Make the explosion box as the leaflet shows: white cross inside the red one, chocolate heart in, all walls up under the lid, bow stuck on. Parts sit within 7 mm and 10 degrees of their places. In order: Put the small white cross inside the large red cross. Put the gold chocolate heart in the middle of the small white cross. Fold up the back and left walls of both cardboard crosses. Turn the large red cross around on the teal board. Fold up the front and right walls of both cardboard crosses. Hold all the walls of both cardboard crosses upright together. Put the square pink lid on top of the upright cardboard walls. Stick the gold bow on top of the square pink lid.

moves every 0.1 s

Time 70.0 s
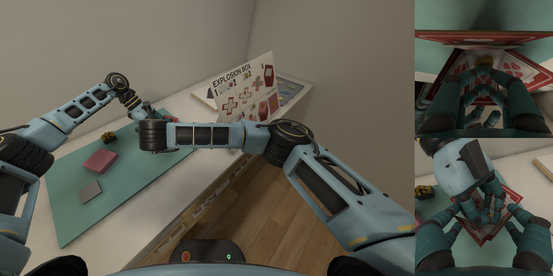C549 R454594342468563570591500541078t518453631i519547631m481547631r481452631e548563300 L455604348554582480534500594000t519504630i519495630m481496630r481505630e401562286

hold
hold
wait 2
R501499500
Rr500501500
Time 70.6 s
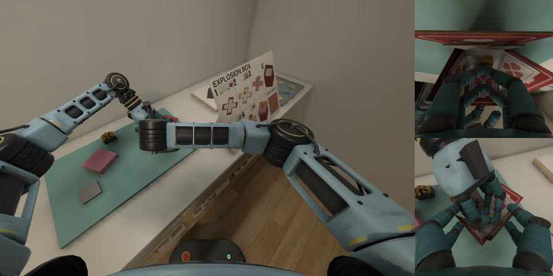C549 R454593342468563570591500541078t518453631i519547631m481547631r481454631e548563300 L455604348554582480534500594000t519504630i519495630m481496630r481505630e401562286

hold
Rr500500501
Rr500499500
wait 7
R505502492t500497500i500503500m500503500r500496499
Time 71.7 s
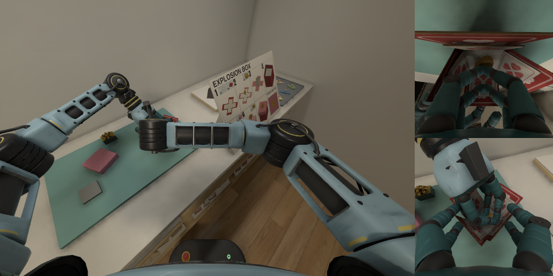C549 R454593342468563570591500541078t518453631i519547631m481547631r481453631e548563300 L455604348554582480534500594000t519504629i519495630m481496630r481505630e401562286

R510504484t500495500i500506500m500505500r500493499
R515507475t500487500i500514500m500514500r500485499
R519510470501499500500t500496500i500505500m500505500r500495500
R524512466501497500500t500488500i500513500m500513500r500488500
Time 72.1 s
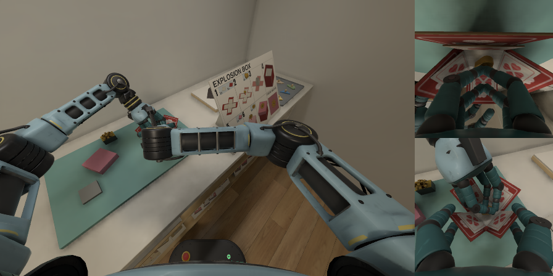C549 R458595336467563571591500542097t518443631i519556631m481557631r481443631e552564301 L455604348554582480534500594000t519504629i519495630m481496630r481505630e401562286

R528513466501493501500t500495500i500506500m500505500r500495500
R531512474502487502500t500492500i500508500m500508500r500493500
R531510485503482503500i500504500r500496500
R530509493504478503500
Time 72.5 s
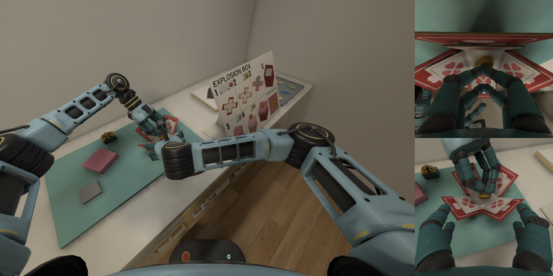C549 R466599327459560568586501552112t518435631i519564631m481564631r481435631e565567301 L455604348554582480534500594000t519504629i519495630m481496630r481505630e401562286

R528509498505476503500t500499500i500502500m500502500
R526509502505475504500m500501500
R523509505505475505500
R520508509507477508500
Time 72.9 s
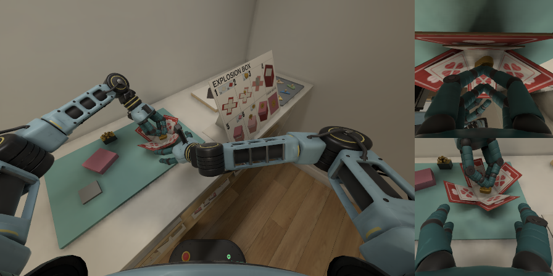C549 R474601327440555558570500572112t518434631i519566631m481566631r481434631e583567298 L455604348554582480534500594000t519504629i519495630m481496630r481505630e401562286

R516509512509480512500
R513509514510482515500e535525475
R511510516511484517500e527537471
R509511518511484517500e519540472
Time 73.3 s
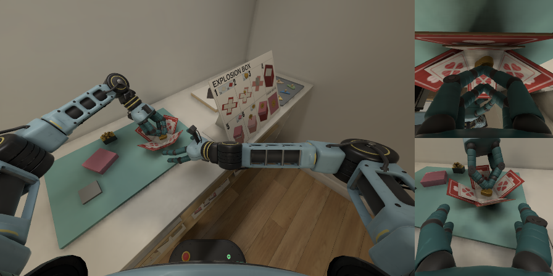C549 R477604331422541548553501585112t518434631i519566631m481566631r481434631e595573291 L455604348554582480534500594000t519504629i519495630m481496630r481505630e401562286

R508512519511486517500e510535477
R507509515509490513500e505524484
Re502514491
hold
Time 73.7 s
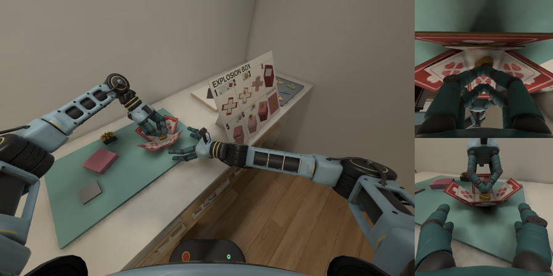C549 R479606336412524541542500591112t518434631i519566631m481566631r481434631e597581285 L455604348554582480534500594000t519504629i519495630m481496630r481505630e401562286

hold
R500500500500500501500
hold
hold
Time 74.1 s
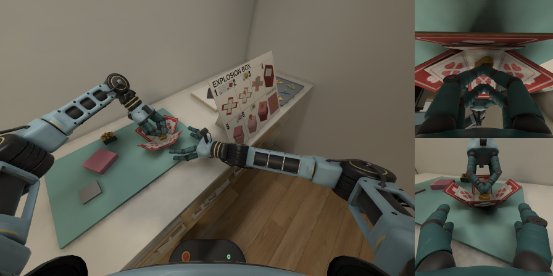C549 R479607336411523540542500591112t518434631i519566631m481566631r481434631e597582285 L455604348554582480534500594000t519504629i519495630m481496630r481505630e401562286

hold
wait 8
Re499504498
Re499509495
Re498515492
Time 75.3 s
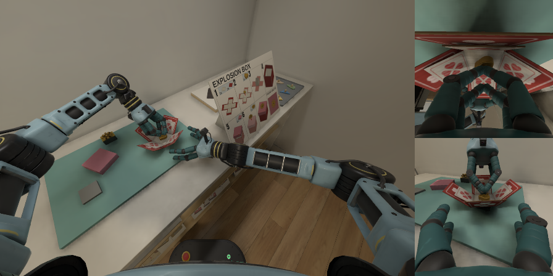C549 R479607337411523541542500591112t518434631i519566631m481566631r481434631e597583284 L455604348554582480534500594000t519504629i519495630m481496630r481505630e401562286

Re497519489
Re495523486
Re493527483
Re490532479
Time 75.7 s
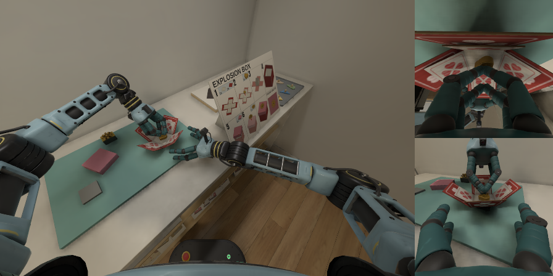C549 R479607337411523540542500591112t518434631i519566631m481566631r481434631e596590280 L455604348554582480534500594000t519504629i519495630m481496630r481505630e401562286

Re490529481
hold
hold
hold
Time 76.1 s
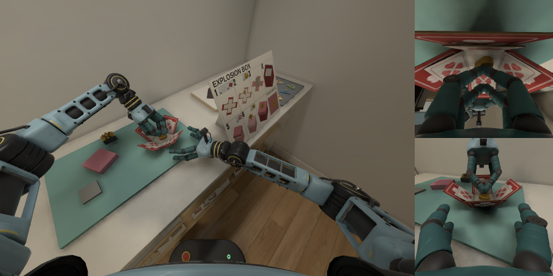C549 R479606337411523540541500591112t518434631i519566631m481566631r481434631e594596276 L455604348554582480534500594000t519504630i519495630m481496630r481505630e401562286

hold
hold
hold
Rt500498499i500502499m500502499r500498499
Rt500490495i500510495m500510495r500490495
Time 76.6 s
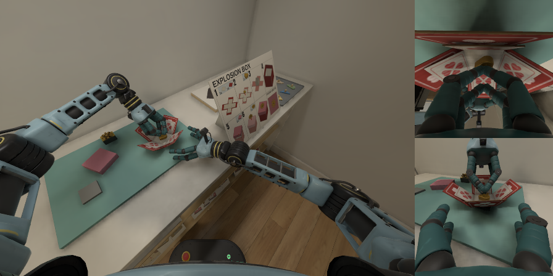C549 R479606337411522541542500591112t518433631i519567631m481567631r481433630e594597275 L455604348554582480534500594000t519504629i519495630m481496630r481505630e401562286

Rt500480489i500520489m500520489r500480489
Rt500476484i500524484m500525484r500475484
Rt500481486i500520485m500520485r500479485
Rm500512490r500488490
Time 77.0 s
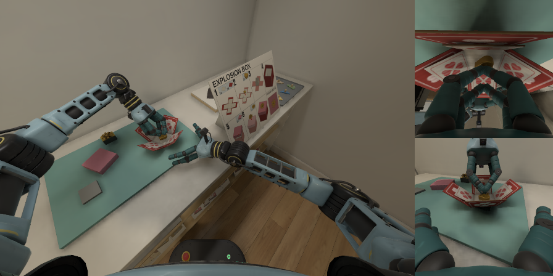C549 R479606337411522541542500591112t518409615i519591616m481591616r481409616e594597275 L455604348554582480534500594000t519504629i519495630m481496630r481505630e401562286

hold
Rr500498498
hold
R493501502501500501500
R482503507501500503500
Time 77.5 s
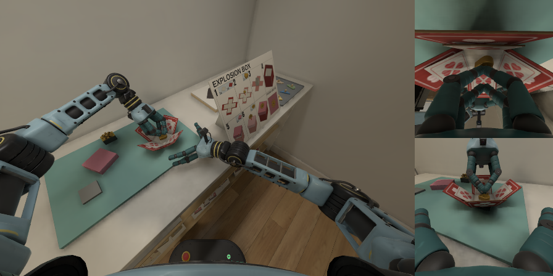C549 R479607337411522541542500591112t518408615i519594613m481594613r481407614e593597275 L455604348554582480534500594000t519504629i519495630m481496630r481505630e401562286

R471504512502501504500
R465506515502501505500
R463504515502499505500
R464503513502496504500t500499499i500499501m500499501r500501500
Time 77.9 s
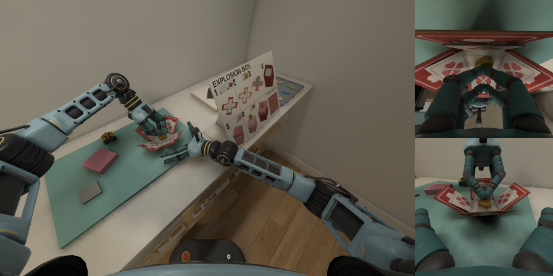C549 R469608341410517541542500591112t518408615i519594613m481594613r481407614e584598279 L455604348554582480534500594000t519504629i519495630m481496630r481505630e401562286

R469501511501495502500t500504503i500495504m500494504r500504503
R477500510501495501500t500505504i500493505m500493505r500505504
R483499508t500506504i500488508m500487508r500506504
R489499507500497500500t500506504i500494504m500493504r500507504
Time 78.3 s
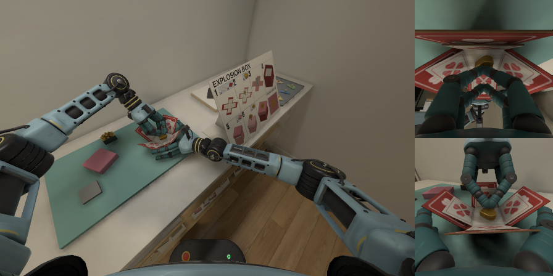C549 R460608344408514536537500593112t518412618i519588618m481587618r481412618e578589290 L455604348554582480534500594000t519504629i519495630m481496630r481505630e401562286

R492498506t500512507i500487508m500487508r500512507
R494498505t500508505i500502498m500489507r500511507e491468518
R494499504500499499500t500497497m500488507r500511507e491480511
R494498503t500501501i500501499m500494504e491488507
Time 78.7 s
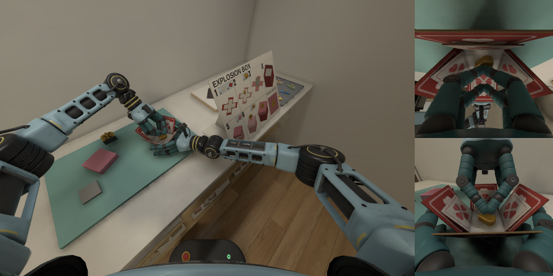C549 R457608345407514534535501594112t518420623i519584620m481574626r481424625e575579295 L455604348554582480534500594000t519504629i519495630m481496630r481505630e401562286

R495498503t500506503i500494503m500498501r500503501e492493505
R495499501t500510506i500491505m500497501r500504501e493496503
R495499501e494497502
R495499501500500499500t500505503i500492504m500495502r500505502e494498502
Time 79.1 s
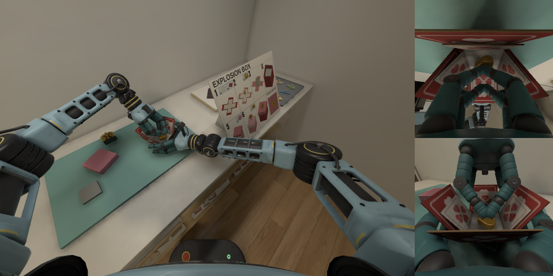C549 R456608346407515534534500594112t518426626i519578623m481570628r481429628e573578296 L455604348554582480534500594000t519504629i519495630m481496630r481505630e401562286

R496499501i500494503r500504502e495498502
R497499500500500498500t500505503i500492504m500493503r500507503e496499501
R497499500t500507503i500492504m500493503r500507503e497499501
R498499500499500498500t500507503i500493504m500493503r500506503e497499501
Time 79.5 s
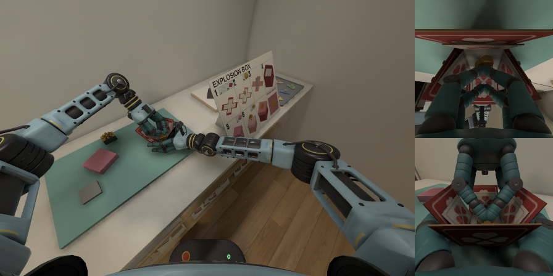C549 R454608347407516534534500594112t518431629i519571627m481564631r481435630e572578297 L455604348554582480534500594000t519504629i519495630m481496630r481505630e401562286

Rt500506503i500494504m500495503r500505503e498499501
Rt500510503i500489506m500490502r500510503e499499501
Re498499501
Re498499501
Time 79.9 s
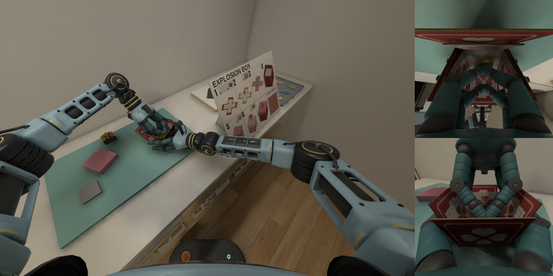C549 R454608347408517534535500594107t518441632i519564631m481555633r481444634e572578297 L455604348554582480534500594000t519504629i519495630m481496630r481505630e401562286

Re498498501
Ri500495502r500504500e498498501
Rm500499500e498498501
Ri500496501e498498501
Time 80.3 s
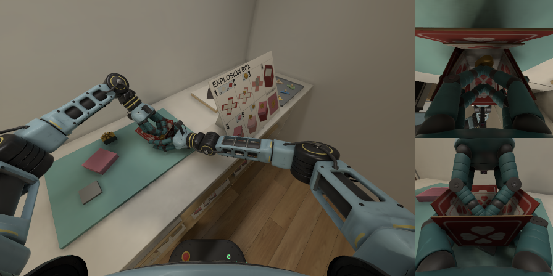C549 R454608347408517534535500594104t518443633i519563632m481552634r481449634e572578297 L455604348554582481534500594000t519504629i519495630m481496630r481505630e400562286

Ri500497501r500501500e498498501
Ri500496501e499498501
Re499498501
Re499498501
Rt500501500e499498501
Re498498501
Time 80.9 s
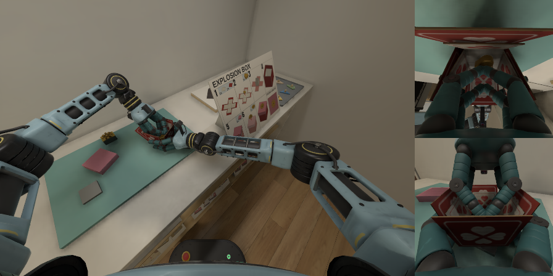C549 R454608347408517534535500594103t518443633i519562632m481552634r481449634e572578297 L455604348554582481534500594000t519504629i519495630m481496630r481505630e401562286

L501503499
L500494499
L499479500
Rt500503500i500495502m500498500r500502500 L496465501
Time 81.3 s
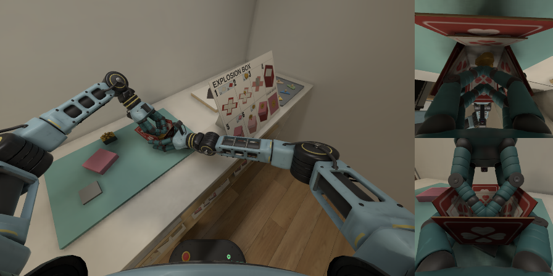C549 R454608347408517534534500594101t518444633i519560632m481552634r481449634e572578296 L455601348554582480534500594000t519504629i519495630m481496630r481505630e401561286

R500499498 L493455502
L480463505501500503500
Rt500502500i500497501m500498500r500503500 L464478511502500507500
Ri500497500 L449493517503500510500
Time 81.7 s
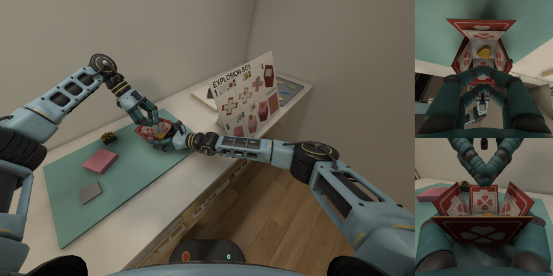C549 R454608347408517534534500594095t518447632i519557634m481550633r481451634e572579296 L447591350551584481534500594000t519504629i519495630m481496630r481505630e401556287

Rm500498500 L440503520504501512500
Rt500502500i500497500m500498500 L437508520505501512500
Rr500502500 L437511520505500513500
Rm500498500 L449519516504500511500
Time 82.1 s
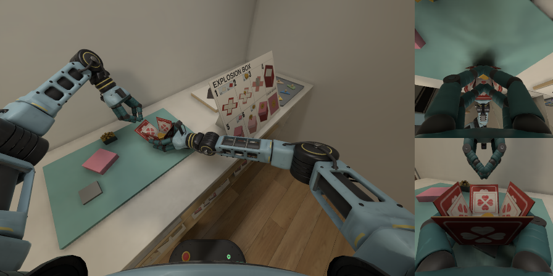C549 R454608347408518534534500594090t518448632i519555633m481548633r481452634e572579296 L428594357541590485534500594000t519504629i519495630m481496630r481505630e403553289

Rt500502500i500498500r500503500 L466530510
Rm500498499 L484531504
L494523500
Rt500502500i500498500m500497500r500503500
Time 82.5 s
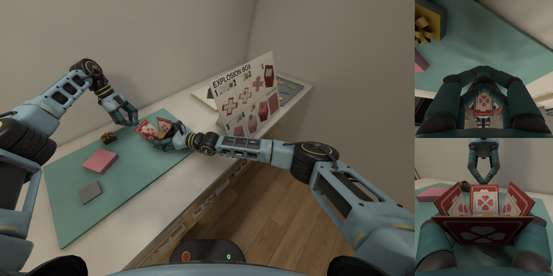C549 R454608347408518534534500594088t518449632i519553633m481547633r481453634e572579296 L422602359537592486535500594000t519504629i519495630m481496630r481505630e405555290

Rt500502499m500497500r500503499
Ri500498499
Rt500502500i500497500m500496500r500504500
Rt500504500i500496500m500494500r500505500
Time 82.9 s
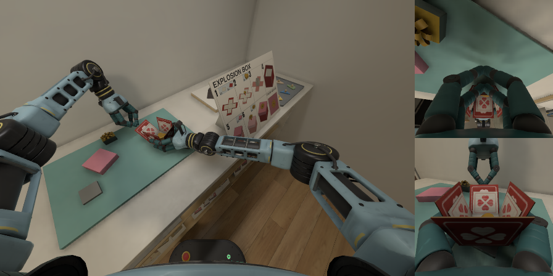C549 R454608347408517534534500594084t518451632i519552633m481546633r481454633e572579296 L421603359536592486535500594000t519504629i519495630m481496630r481505630e405555290

Ri500496500r500506500 L501499499
hold
Rm500494500
Rr500506500
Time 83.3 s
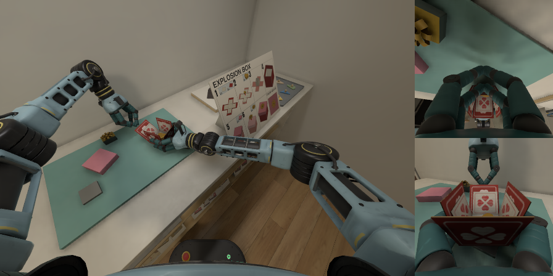C549 R454608347408517534534500594079t518454632i519549633m481545632r481455633e572579296 L421603359536592486535500594000t519504629i519495630m481496630r481505630e405555290

hold
Rm500496500r500503500 L506499496
Rt501500500i500501500m500497500 L513499494
Rm500498500r500502500 L521499491499500496500
Rt500499500r500501500 L527500489497500491500
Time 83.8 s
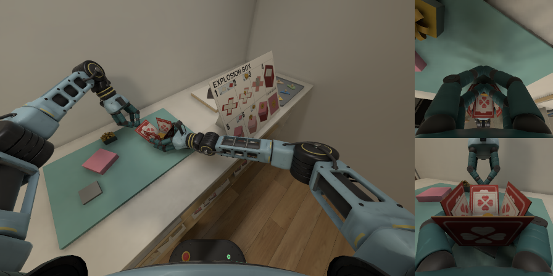C549 R454608347408517534534500594080t519453632i519550633m481546632r481454632e572579296 L424603358537592486535500594000t519504629i519495630m481496630r481505630e404556289

Rt499500500m500499500 L528502489496500487500
Rt499500500m500501500r500499500 L525503490495500486500
Rt500499500r500499500 L521502491496500488500
Rr500499500 L517501492497500492500
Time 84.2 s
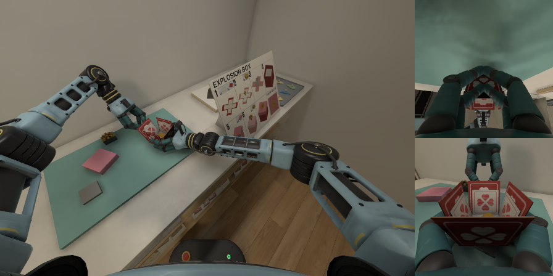C549 R454608347408517534534500594082t518452631i519550633m481547632r481454632e572579296 L432603355548586482535500594000t519504629i519495630m481496630r481505630e403559288

L515500493498500495500
L513499494
L512499494
Rt500501500r500499500 L510499495
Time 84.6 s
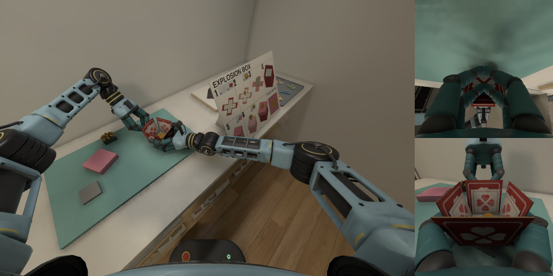C549 R454608347408517534534500594083t519451631i519550633m481547632r481453632e572579296 L436603354552583481535500594000t519504629i519495630m481496630r481505630e402560287

Ri500500501 L509499495
L509499496
hold
Ri500499500
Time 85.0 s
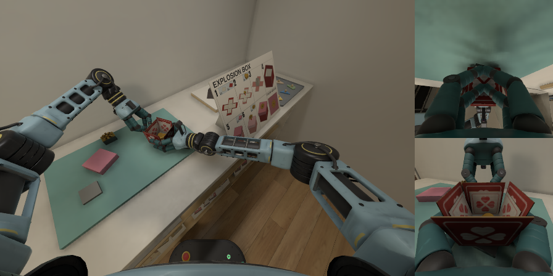C549 R454608347408517534534500594084t519452631i519551633m481547632r481453633e572578296 L439603353552583481535500594000t519504629i519495630m481496630r481505630e402560287

hold
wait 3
R501499497 L502499498
hold
Rt499501500
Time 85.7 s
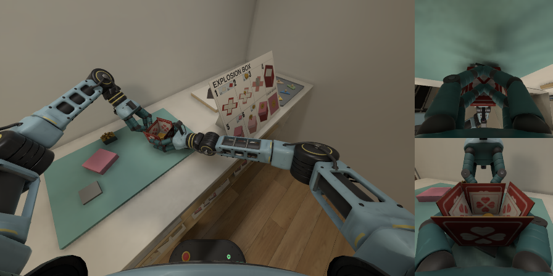C549 R454608347408517534534500594083t519452631i519551633m481547632r481453633e572579296 L439603352552583481535500594000t519504629i519495630m481496630r481505630e402560287

R500499497
Ri500498499
hold
hold
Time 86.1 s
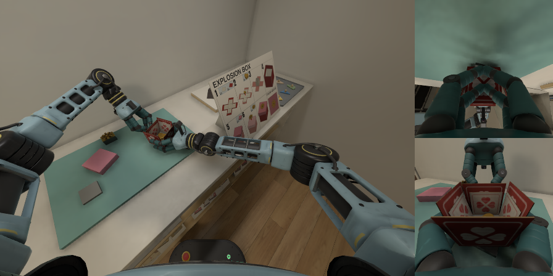C549 R454608347408517534534500594082t518452631i519551632m481547632r481453633e572579296 L439603352552583481535500594000t519504629i519495630m481496630r481505630e402560287

hold
Rt501500500i500502499m500504499r500497499
Rt501499500i500503499r500507499
R501499498
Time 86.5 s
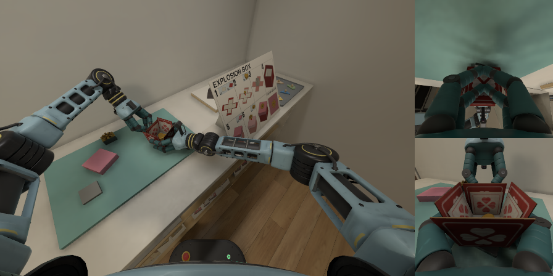C549 R454608346408518534534500594085t518451631i519553631m481550632r481454632e572579296 L439603352552583481535500594000t519504629i519495630m481496630r481505630e402560287

Rr500509499
Ri500498501m500499500r500499500
Rt500507500i500488501m500490501r500507500
Rt500513500i500479501m500481500r500516499
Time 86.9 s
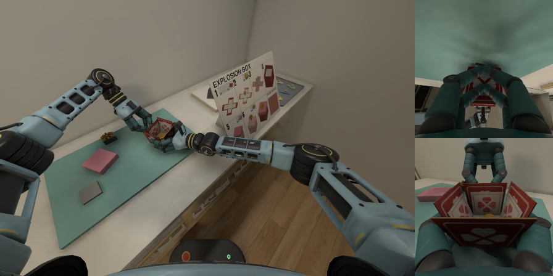C549 R454608346408517534534500594080t519454631i519550632m481547632r481456632e572580296 L439603352552583481535500594000t519504629i519495630m481496630r481505630e402560287

Rt500516499i500475500m500476499r500523497
Rt500511500i500482500r500524497
Ri500484500m500479499r500524497 L501499499
L491492501
Rr500523498 L477481503
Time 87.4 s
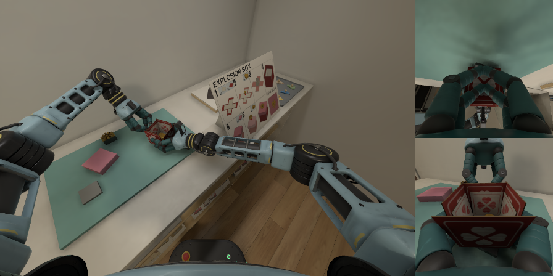C549 R454608346408517534534500594072t519457631i519545632m481546632r481458631e572580296 L439603353552583481535500594000t519504629i519495630m481496630r481505630e402560287

Rr500522498 L464477495502500505500t500480487i500532476m500530477r500469477
L458479481504499512500t500491495i500518490m500517490r500483490
L456486465507499518500t500513501i500490500m500489500r500511500
L456492453508499522500t500519502i500481502m500480502r500520502
